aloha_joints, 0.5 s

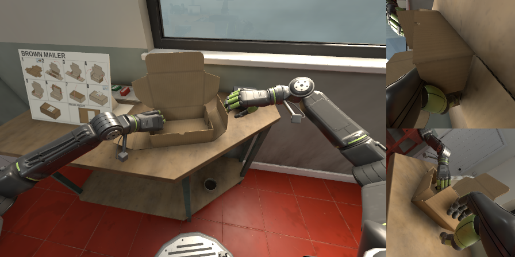R joints 57 55 -41 89 123 -66 -74, 521 -202 87, 33 45 -83, -3 89 46, 38, tips 15 20 124, 21 73 126, 4 73 125, -12 74 122, -27 76 109. L joints 61 48 -63 112 54 -43 -42, 559 108 22, 79 2 -62, -3 100 -1, 0, tips 15 -39 123, 21 -51 126, 3 -50 123, -12 -48 121, -27 -52 108. Torso joints 228. Base. Head -5 44. Camera 102 -9 422, 72 -7 -69, -9 -100 0
[1.063, 0.840, -1.103, 1.950, 0.943, -0.745, -0.732, 0.00, 0.015, -0.039, 0.123, 0.021, -0.051, 0.126, 0.003, -0.050, 0.123, -0.012, -0.048, 0.121, -0.027, -0.052, 0.108, 0.996, 0.967, -0.722, 1.559, 2.150, -1.145, -1.289, 0.40, 0.015, 0.020, 0.124, 0.021, 0.073, 0.126, 0.004, 0.073, 0.125, -0.012, 0.074, 0.122, -0.027, 0.076, 0.109, 0.228, 0.000, 0.000, 0.000, -0.092, 0.764]

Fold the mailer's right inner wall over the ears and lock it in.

[1.027, 0.845, -1.106, 1.957, 0.890, -0.708, -0.724, 0.00, 0.020, -0.076, 0.102, 0.019, -0.027, 0.113, 0.005, -0.043, 0.119, -0.011, -0.043, 0.119, -0.027, -0.052, 0.108, 1.069, 0.799, -0.808, 1.500, 2.117, -1.135, -1.256, 0.40, 0.015, 0.020, 0.124, 0.021, 0.073, 0.126, 0.004, 0.074, 0.125, -0.012, 0.074, 0.122, -0.027, 0.076, 0.109, 0.227, 0.000, 0.000, 0.000, -0.092, 0.764]
